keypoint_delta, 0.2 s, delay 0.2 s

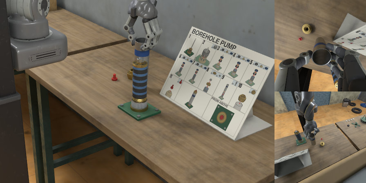R 29 599 1678, 1 100 1, 82 0 -57, 53, tips 0 -35 175, 30 26 177, 0 41 179, -30 26 177. Base. Camera 806, 1 44 90, 100 -2 0

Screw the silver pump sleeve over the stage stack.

R493443476505500482496500527t500523493i500494498m500476495r500493498 B500500500
